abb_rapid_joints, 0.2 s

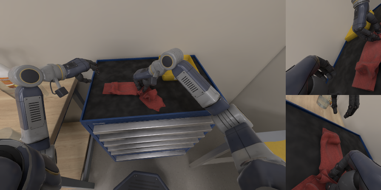R joints 10 65 -56 79 67 -77 -17, 515 71 219, 1 3 -100, 33 94 3, 4, tips 15 30 125, 21 49 125, 5 50 126, -13 48 122, -28 49 109. L joints 64 41 -36 110 67 -82 -35, 504 297 290, 46 -10 -88, -70 57 -43, 36, tips 15 -21 124, 21 -73 125, 4 -73 126, -13 -73 122, -28 -75 109. Torso joints 565. Base. Head 7 50. Camera 109 10 662, 64 8 -77, 12 -99 0
T_ROB_R: MoveAbsJ [10.1,64.9,-55.9,78.7,66.8,-77.1,-16.7], vmax, fine, tool0;
T_ROB_R: g_MoveTo 4.5;
T_ROB_R: Set_thumb [14.8,30.3,124.8];
T_ROB_R: Set_index [21.0,49.4,125.4];
T_ROB_R: Set_middle [4.5,50.1,125.7];
T_ROB_R: Set_ring [-12.7,47.6,122.4];
T_ROB_R: Set_little [-27.7,48.7,109.5];
T_ROB_L: MoveAbsJ [64.2,41.3,-35.7,109.6,67.3,-81.5,-34.8], vmax, fine, tool0;
T_ROB_L: g_MoveTo 36.3;
T_ROB_L: Set_thumb [14.5,-21.3,124.3];
T_ROB_L: Set_index [21.0,-72.5,125.3];
T_ROB_L: Set_middle [4.4,-72.8,125.5];
T_ROB_L: Set_ring [-12.8,-73.2,122.0];
T_ROB_L: Set_little [-27.8,-75.3,109.0];
Set_torso [564.5];
Set_base [0.0,0.0,0.0];
Set_head [6.9,50.0];

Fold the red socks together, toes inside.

T_ROB_R: MoveAbsJ [10.1,64.5,-56.0,78.5,66.7,-76.8,-16.9], vmax, fine, tool0;
T_ROB_R: g_MoveTo 0.0;
T_ROB_R: Set_thumb [20.7,75.4,101.0];
T_ROB_R: Set_index [17.8,24.5,111.4];
T_ROB_R: Set_middle [5.0,36.3,117.8];
T_ROB_R: Set_ring [-12.5,46.5,122.0];
T_ROB_R: Set_little [-27.6,48.5,109.4];
T_ROB_L: MoveAbsJ [64.2,41.4,-35.7,109.5,67.3,-81.5,-34.8], vmax, fine, tool0;
T_ROB_L: g_MoveTo 36.1;
T_ROB_L: Set_thumb [14.8,-21.8,124.3];
T_ROB_L: Set_index [20.9,-71.9,125.2];
T_ROB_L: Set_middle [4.4,-72.5,125.5];
T_ROB_L: Set_ring [-12.8,-72.9,122.0];
T_ROB_L: Set_little [-27.8,-74.9,109.0];
Set_base [-0.1,-0.1,0.0];
